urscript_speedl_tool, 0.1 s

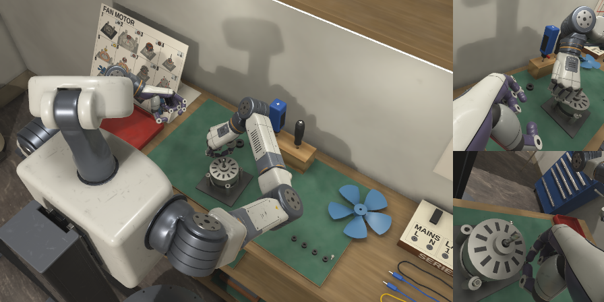R -51 1199 886, -4 100 8, -98 -2 -21, 0, tips 17 35 107, 19 54 108, 7 44 68, -10 41 60, -22 40 54. L -193 1103 960, 39 71 -59, -84 0 -55, 22, tips 16 -21 106, 17 -72 108, 7 -43 74, -10 -40 66, -21 -39 60. Base. Camera 2085, -2 80 60, 100 2 0

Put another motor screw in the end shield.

speedl(in_tool([0.003, 0.002, 0.008, 0.00, 0.00, 0.00]), a=5) # right
rq_move(254) # right
set_thumb([0.000, 0.000, 0.000]) # right
set_index([0.000, 0.000, 0.000]) # right
set_middle([0.000, 0.000, 0.000]) # right
set_ring([0.000, 0.000, 0.000]) # right
set_little([0.000, 0.000, 0.000]) # right
speedl(in_tool([0.000, 0.000, 0.000, 0.00, 0.00, 0.00]), a=5) # left
rq_move(197) # left
set_thumb([0.000, 0.000, 0.000]) # left
set_index([0.000, 0.000, 0.000]) # left
set_middle([0.000, 0.000, 0.000]) # left
set_ring([0.000, 0.000, 0.000]) # left
set_little([0.000, 0.000, 0.000]) # left
set_base([0.000, 0.000, 0.00])
